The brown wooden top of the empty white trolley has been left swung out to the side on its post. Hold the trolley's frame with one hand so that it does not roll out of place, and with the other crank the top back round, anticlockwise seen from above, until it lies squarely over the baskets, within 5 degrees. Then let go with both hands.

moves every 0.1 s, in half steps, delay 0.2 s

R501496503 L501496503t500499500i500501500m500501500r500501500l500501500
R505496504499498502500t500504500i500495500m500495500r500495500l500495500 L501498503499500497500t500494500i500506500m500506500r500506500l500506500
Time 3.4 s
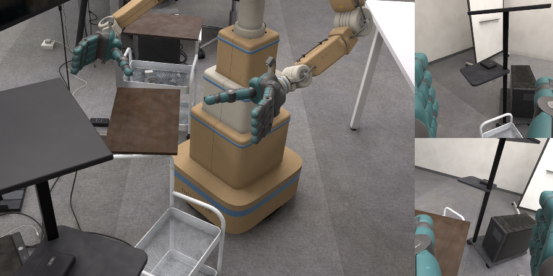C538 R416733650503507400403477495156t500404681i543593684m514593684r486593684l457593684e473686754 L528705544425507434435507575156t500597680i543407683m514407683r486407683l457407683e632680647

R510496506500496504500 L501502503498498495500t500488500i500512500m500512500r500512500l500512500
R521492511500492511500t500504500 L500508504495496491500t500488500i500512500m500512500r500512500l500512500
R534488518499486517500t500503500i500496500m500496500r500496500l500496500 L500514506492496484500t500490500i500511500m500511500r500511500l500511500
R545486523500482522500t500503500i500496500m500496500r500496500l500496500 L501520509489494478500t500490499i500511500m500511500r500511500l500511500
R554486527500480526500t500503500i500496500m500496500r500496500l500496500 L501524509489492474500t500490500i500511500m500511500r500511500l500511500
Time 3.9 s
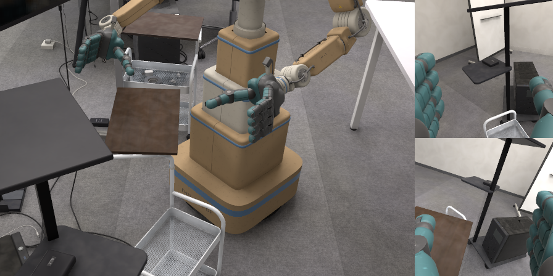C538 R421732652509508401405470489152t500409681i543587684m514587684r486587684l457587684e475686757 L528707545427510432434515574138t500584681i543420684m514420684r486420684l457420684e631681649

R556484527499478528500t500503499i500496499m500496499r500496499l500496499 L502530512490494472500t500490500i500511500m500511500r500511500l500511500
R558484528499476528500t500503499i500496499m500496499r500496499l500496499 L503530514491496470500t500490500i500511500m500511500r500511500l500511500
R558484528501476529500t500503499i500496500m500496500r500496500l500496500 L503530514493496469500t500490500i500511500m500511500r500511500l500511500
R556484527501476529500t500504499i500495500m500495500r500495500l500495500 L500528515493498469500t500490500i500511500m500511500r500511500l500511500
R557484526499476528500t500504500i500494500m500494500r500494500l500494500 L499528517493500469500t500490500i500511500m500511500r500511500l500511500
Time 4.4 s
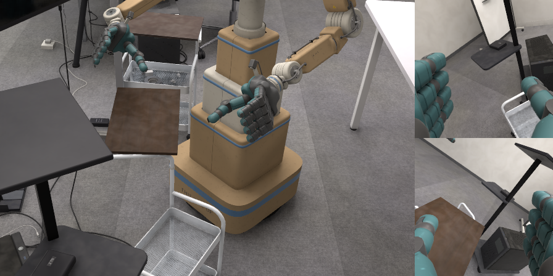C538 R436729659526514404421447471141t500414681i543580683m514580683r486580683l457580683e481687766 L527715547435522427437539567108t500571681i543437684m514437684r486437684l457437684e626685655

R558484526500476526500t500505500 L501528520493500469500t500490500i500511500m500511500r500511500l500511500
R558484526500476526500t500505500i500495500m500495500r500495500l500495500 L501526520495500470500t500490500i500512500m500512500r500512500l500512500
R557482526499476528500t500505500i500495500m500495500r500495500l500495500 L500526522495502470500t500490500i500505500m500505500r500505500l500505500
R558482526499476528500t500504500i500495500m500495500r500495500l500495500 L499526523497504471500t500490500i500505500m500505500r500505500l500505500
R558484526500478526500t500504500i500495500m500495500r500495500l500495500 L499526523498506469500t500489500
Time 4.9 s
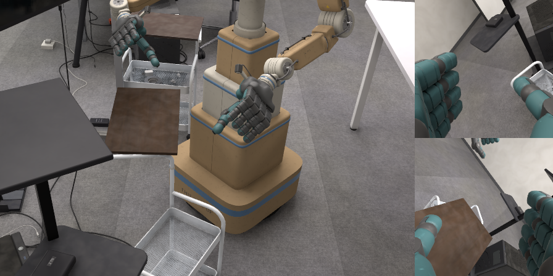C538 R451726665540523411443430456128t500420681i543574683m514574683r486574683l457574683e485687772 L527723551443534425450558564082t500560681i543452684m514452684r486452684l457452684e621687660

R557484526500478526500t500504500i500495500m500495500r500495500l500495500 L500524526498506469500t500499499
R558482526499476528500t500504500i500494500m500494500r500494500l500494500 L499522528497506471500t500495499i500505499m500505499r500505499l500505499
R558482526499476528500t500504500i500494500m500494500r500494500l500494500 L499522528500508470500i500501500m500501500r500501500l500501500
R558482526500476526500t500504500i500494500m500494500r500494500l500494500 L499522528501510470500t500496500i500502500m500502500r500502500l500502500
R558484526502476527500t500504500i500494500m500494500r500494500l500494500 L499522530501510472500t500491499i500503500m500503500r500503500l500503500
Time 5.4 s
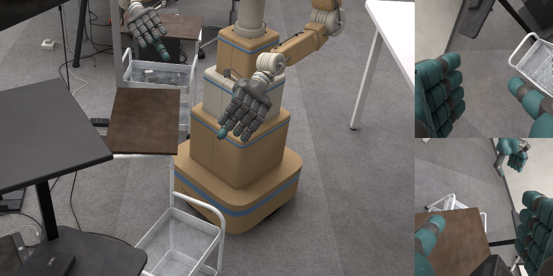C538 R467722672550536421474419447115t500425681i543566683m514566683r486566683l457566683e493687778 L527731558451547426473572564069t500551680i543456684m514456684r486456684l457456684e615689667

R559484524501476529500t500504500i500494500m500494500r500494500l500494500 L500522532501512472500t500498500i500499500m500499500r500499500l500499500
R559482524499476528500t500504500i500495500m500495500r500495500l500495500 L499520534501514470500
R559482524500478526500t500504500i500495500m500495500r500495500l500495500 L499518534503514471500
R561484525500478526500t500505500i500495500m500495500r500495500l500495500 L497518533503514473500
R561484525500476526500i500495500m500495500r500495500l500495500 L496516535504516474500
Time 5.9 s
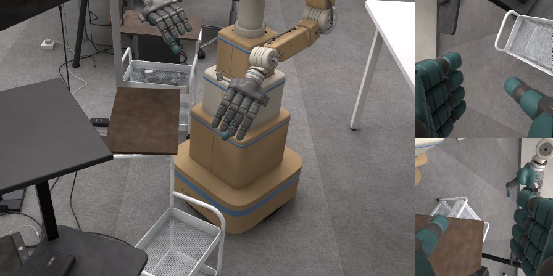C538 R483718679554551433509417444102t500429680i543558683m514558683r486558683l457558683e505687780 L527738567459560432502576566064t500547680i543456684m514456684r486456684l457456684e610690673

R557482524500476526500t500505500i500495500m500495500r500495500l500495500 L498514536505516476500
R554484522501478524500t500505500i500495500m500495500r500495500l500495500 L499512534505516478500
R546486519501482520500t500505500i500495500m500495500r500495500l500495500 L499510530503514482500
R537488515500486515500t500505500i500495500m500495500r500495500l500495500 L499506523503510486500
R526492511502490510500t500505500i500495500m500495500r500495500l500495500 L499504519504508491500
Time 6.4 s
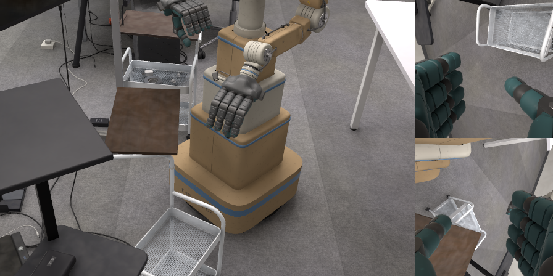C538 R499714686551566445542425450088t500436680i543550683m514550683r486550683l457550683e529687772 L527743577465572440530569565065t500547680i543456684m514456684r486456684l457456684e603690679

R517494507502494505500t500505500i500495500m500495500r500495500l500495500 L499502513503506493500
R509496504501496503500t500505500i500495500m500495500r500495500l500495500 L500500506
Rt500505500i500495500m500495500r500495500l500495500
R502498501t500505500i500495500m500495500r500495500l500495500
Rt500505500i500495500m500495500r500495500l500495500
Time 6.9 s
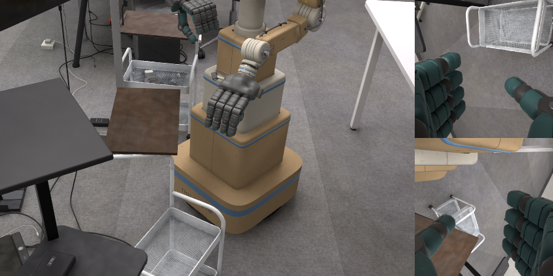C538 R503713688550569448549428451076t500441680i543543683m514543683r486543683l457543683e537686766 L526744579467575443537566565065t500547680i543456684m514456684r486456684l457456684e601690680

Rt500505500i500495500m500495500r500495500l500495500
Rt500505500i500495500m500495500r500495500l500495500
Rt500505500i500495500m500495500r500495500l500495500
R501496503t500505500i500495500m500495500r500495500l500495500 L501494503
Rt500505500i500495500m500495500r500495500l500495500
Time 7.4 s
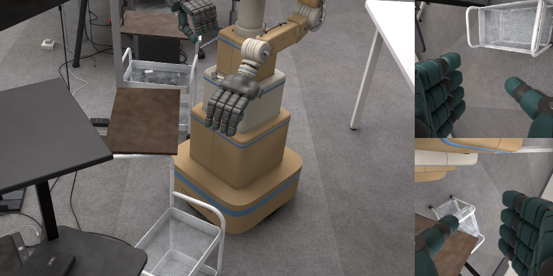C538 R503713687550569448549428451064t500447680i543536683m514536683r486536683l457536683e536686766 L526744579467575443537566565065t500547680i543456684m514456684r486456684l457456684e601690680

Rt500505500i500495500m500495500r500495500l500495500 L501496503
Rt500505500i500495500m500495500r500495500l500495500
Rt500505500i500495500m500495500r500495500l500495500
Rt500505500i500495500m500495500r500495500l500495500
Rt500505500i500495500m500495500r500495500l500495500
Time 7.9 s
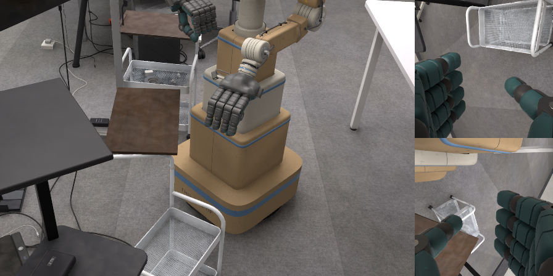C538 R503713688550569448549428451049t500453680i543528683m514528683r486528683l457528683e536686766 L526744580467575443537566565065t500547680i543456684m514456684r486456684l457456684e601690680

Rt500505500i500495500m500495500r500495500l500495500
Rt500505500i500495500m500495500r500495500l500495500
Rt500505500i500495500m500495500r500495500l500495500
Rt500505500i500495500m500495500r500495500l500495500
Rt500505500i500495500m500495500r500495500l500495500
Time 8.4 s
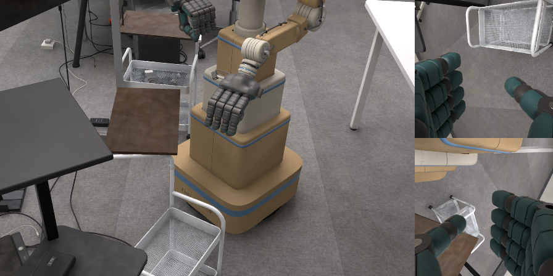C538 R503713688550569448549428451036t500459681i543521683m514521683r486521683l457521683e536686766 L526744580467575443537566565065t500547680i543456684m514456684r486456684l457456684e601690680

Rt500506500i500495500m500495500r500495500l500495500
Rt500506500i500495500m500495500r500495500l500495500
Rt500506500i500495500m500495500r500495500l500495500
Rt500506500i500495500m500495500r500495500l500495500
Rt500506500i500495500m500495500r500495500l500495500
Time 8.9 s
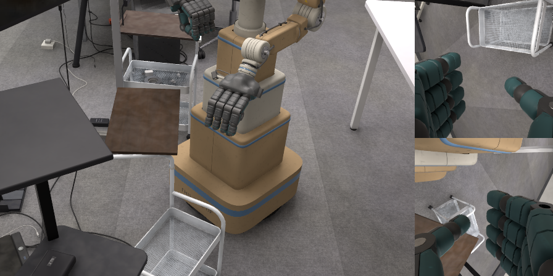C538 R503713688550569448549428451023t500465681i543514683m514514683r486514683l457514683e536686766 L526744580467575443537566565065t500547680i543456684m514456684r486456684l457456684e601690680

Rt500506500i500495500m500495500r500495500l500495500
Rt500506500
R501504503t500506500 L502502501
R501512503t500506500e502514501 L502510501e500514500
R502520501t500506500e500526500 L501520503e499526502
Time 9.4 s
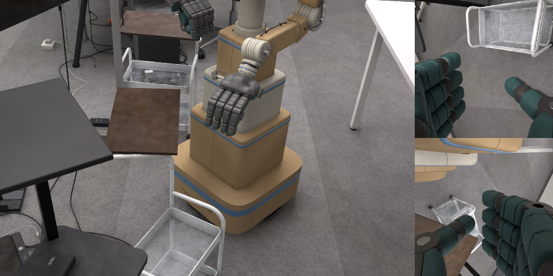C538 R503714688550569448549428451008t500474681i543507683m514507683r486507683l457507683e536686766 L526744580467575443537566565065t500547680i543456684m514456684r486456684l457456684e601690680

R502526501t500506500e500534500 L501528503e499534502
R502532501t500505500e500538500 L500532500e498538499
R501542503t500505500e499540502 L500540500e498542499
R501548503t500505500e501540503 L501548503e500542500
R501548503t500505500e502540501 L501548503e500540500
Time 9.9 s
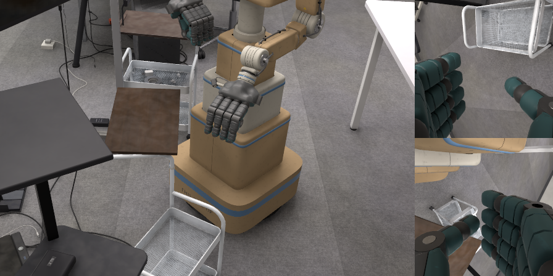C538 R503723688550569448549428451001t500481681i543507683m514507683r486507683l457507683e537695766 L526754580467575443537566565065t500547680i543456684m514456684r486456684l457456684e601699680

R502542501t500505500e500540500 L501540503e500540500
R500540500t500505500e500540500 L502538501e500540500
R499536502t500501499e498540499 L502536501e500540500
R501536503t500504498i500499499m500499499r500499499l500499499e499540502 L500536500e498540499
R501538503t500507497i500497499m500497499r500497499l500497499e500540500 L499538502e498540499
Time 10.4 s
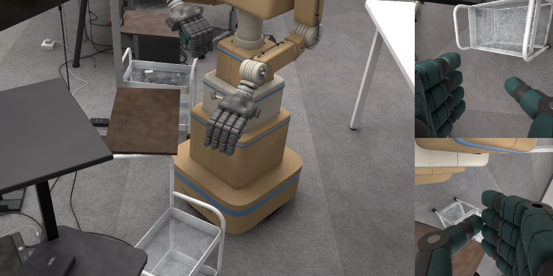C538 R503735688551569448549428451000t500486681i543507683m514507683r486507683l457507683e537703766 L527765580467575443537566565065t500547680i543456684m514456684r486456684l457456684e601708680

R502538501t500511495i500495498m500495498r500495498l500495498e500540500 L501538503e500540500
R502540501t500508497i500496499m500496499r500496499l500496499e500540500 L501538503e500540500
R501538503t500502499i500499500m500499500r500499500l500499500e497540501 L502536501e498540499
R501536503t500499500i500501500m500501500r500501500l500501500e497540501 L502536501e498540499
R500538500e498540499 L502538501e498540499
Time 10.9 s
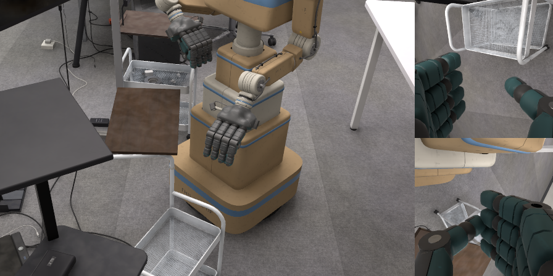C538 R503747688551569448549428451000t500489679i543506683m514506683r486506683l457506683e537716766 L527778580467575443537566565065t500547680i543456684m514456684r486456684l457456684e601721680

R500538500e498540499 L501538503e498540499
R501536503e497540501 L499536502e498540499
R501538503e499540502 L499538502e498540499
R501538503e500540500 L502538501e498540499
R502540501e500540500 L502538501e499540497
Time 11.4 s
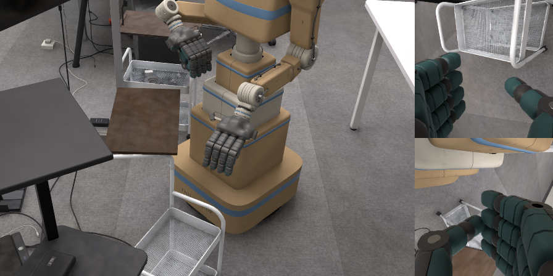C538 R503757688551569448549428451000t500488679i543507683m514507683r486507683l457507683e537725766 L527788580467575443537566565065t500547680i543456684m514456684r486456684l457456684e601730680

R502540501e498540499 L502538501e499540497
R500540500e497540501 L500538500e498540499
R499538502e497540501 L499538502e498540499
R501538503e499538502 L501538503e498540499
R502536501e500538500 L502536501e498540499
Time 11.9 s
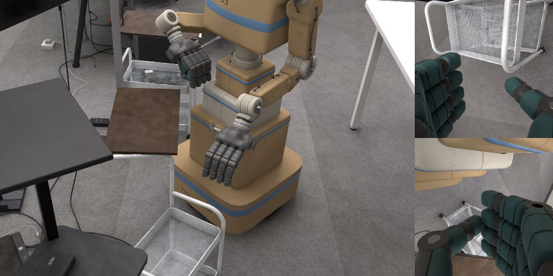C538 R503770688551569448549428451000t500488679i543507683m514507683r486507683l457507683e537738767 L527801580467575443537566565065t500547680i543456684m514456684r486456684l457456684e601743680

R502538501e498538499 L500538500e499540497
R500538500e497538501 L500538500e499540497
R499538502e497538501 L502538501e498540499
R499538502e497538501 L500536500e498540499
R502534501e497538501 L500532500e498540499
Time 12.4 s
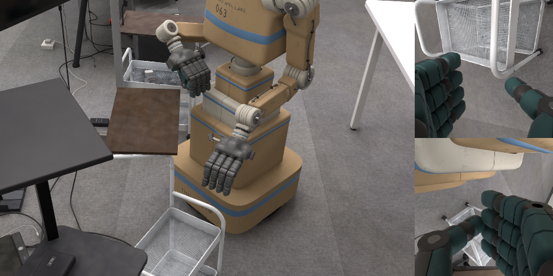C538 R503781688550569448549428451000t500488679i543507683m514507683r486507683l457507683e537748767 L527812580467575443537566565065t500547680i543456684m514456684r486456684l457456684e602754680

R502526501e496538500 L500524500e498540499
R500518500e496530500 L500516500e498530499
R500510500e496516500 L500508500e498516499
hold
hold
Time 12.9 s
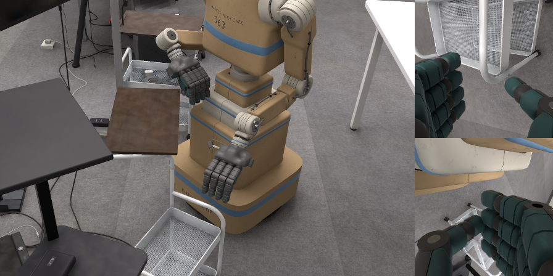C538 R503787688550569448549428451000t500488679i543507683m514507683r486507683l457507683e537757767 L527818580467575443537566565065t500547680i543456684m514456684r486456684l457456684e602763680

hold
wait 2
L491504496t500497500i500503500m500503500r500503500l500503500
R499498502 L482512492t500495500i500505500m500505500r500505500l500505500
R497498501 L473522487i500505500m500505500r500505500l500505500
R496498500 L468528483498500499500t500495500i500505500m500505500r500505500l500505500
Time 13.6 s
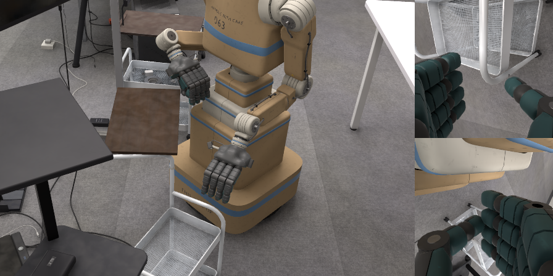C538 R503788688550569448549428451000t500488679i543507683m514507683r486507683l457507683e537757767 L525819579467575443537566565063t500546680i543457684m514457684r486457684l457457684e600763678

R494498500 L473528480t500495500i500505500m500505500r500505500l500505500
R494498500 L479524483t500495500i500505500m500505500r500505500l500505500
R494498500497500501500 L488516486t500495500i500505500m500505500r500505500l500505500
R494498500 L495508491t500495500i500505500m500505500r500505500l500505500
R494498500 L499502497t500495500i500505500m500505500r500505500l500505500
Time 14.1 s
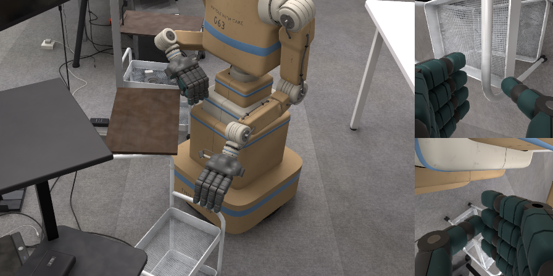C538 R502788687550569448549428451000t500488679i543507683m514507683r486507683l457507683e534757768 L518826574467575442537566565051t500541680i543464684m514464684r486464684l457464684e596765672

R492498499 Lt500495500i500505500m500505500r500505500l500505500
R491498501 Lt500495500i500505500m500505500r500505500l500505500
R491498501 Lt500495500i500505500m500505500r500505500l500505500
R494498500 Lt500495500i500505500m500505500r500505500l500505500
R494498500 Lt500495500i500505500m500505500r500505500l500505500
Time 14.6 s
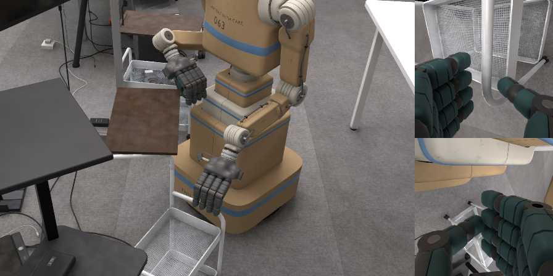C538 R500788687550569448550428452000t500488679i543507683m514507683r486507683l457507683e530758771 L518828573467575442537567565038t500535680i543471684m514471684r486471684l457471684e595765671

R496498500 Lt500495500i500505500m500505500r500505500l500505500
R496498500 Lt500495500i500505500m500505500r500505500l500505500
Lt500495500i500505500m500505500r500505500l500505500
Lt500495500i500505500m500505500r500505500l500505500
Lt500495500i500505500m500505500r500505500l500505500
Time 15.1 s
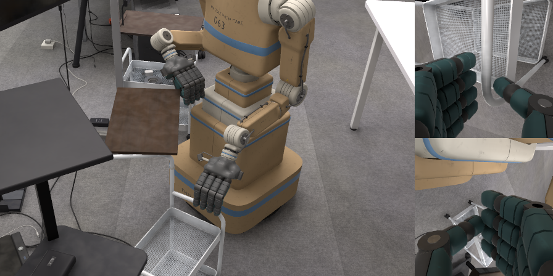C538 R498788687550569448550428452000t500488679i543507683m514507683r486507683l457507683e526759773 L518828573467575442537566565022t500528680i543479684m514479684r486479684l457479684e595765671

Lt500495500i500505500m500505500r500505500l500505500
Lt500501500i500505500m500505500r500505500l500505500
Lt500501500i500505500m500505500r500505500l500505500
Li500501500m500500499r500505500l500505500
L500498500m500499500r500506500l500506500
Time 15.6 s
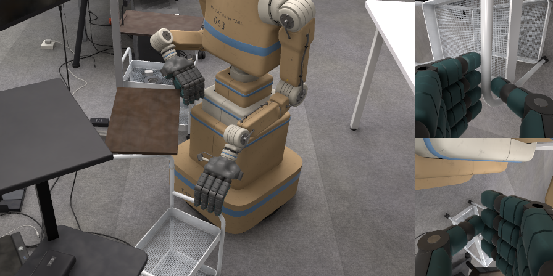C538 R498788687550569448550428452000t500488679i543507683m514507683r486507683l457507683e526759773 L518828573467575442537566565012t500525681i543486684m514486684r486486684l457486684e595765671

Lt500496498i500502499m500502499r500501499l500502499
L500500500t500490497i500503499m500503499r500503499l500504499
Lt500486495i500505498m500505498r500505498l500505498
Li500505498m500506498l500506498
Lt500487496i500506498r500506498
hold
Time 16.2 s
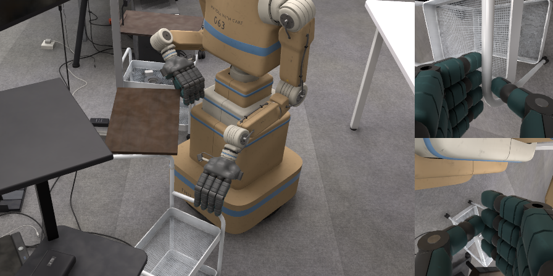C538 R498788687550569448550428452000t500488679i543507683m514507683r486507683l457507683e526759773 L518828573467575442537567565009t500524680i543488684m514488684r486488684l457488684e595766670

R496496500
R487496501
R472498499504502502500
R456498497507508503500
R437498491512518503500i500499500m500499500r500499500l500499500
R421498487514524503500
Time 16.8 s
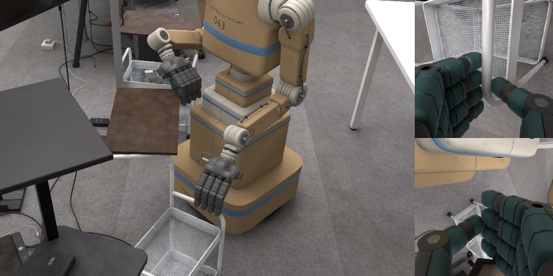C538 R491787686548571449549430449000t500488679i543507683m514507683r486507683l457507683e517760776 L518828573467575442537567565009t500523680i543488684m514488684r486488684l457488684e595766670

R413496479516528504500
R413496475516530502500
R415496471516532502500t500501500
R416496468514534502500
R420496463513534501500
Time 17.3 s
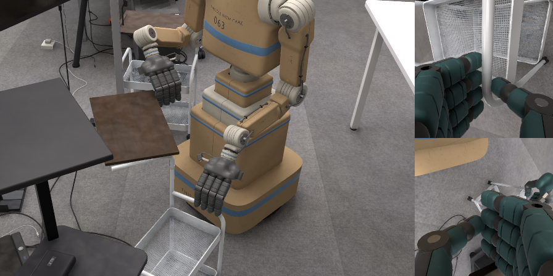C538 R468788680534580450534440428000t500487679i543506683m514506683r486506683l457506683e492761776 L518828573467575442537567565009t500524680i543488684m514488684r486488684l457488684e595766670

R422496457511534500500
R423496451511534500500
R423496445509534499500
R426496439508534497500
R430496434506534496500
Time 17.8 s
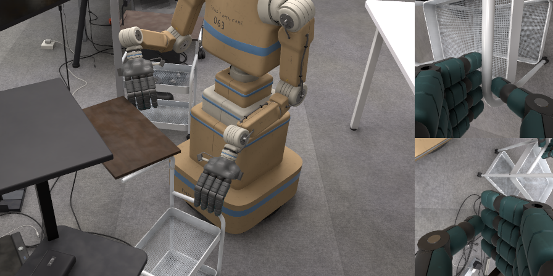C538 R447788669520585450510448415000t500487680i543506683m514506683r486506683l457506683e480762766 L518828573467575442537567565009t500524680i543488684m514488684r486488684l457488684e595765671

R435496428503532497500
R439496423503530499500
R445496419501528498500
R451496415501528498500
R457496411499526497500
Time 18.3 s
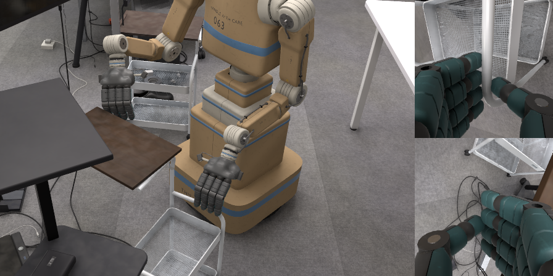C538 R427788647508586450480453414000t500487680i543506683m514506683r486506683l457506683e468761741 L518828573467575442537567565009t500524680i543488684m514488684r486488684l457488684e595765671

R462496409499524497500
R469496407497522497500
R475496408497522497500
R485498411497520497500
R493498413495518496500
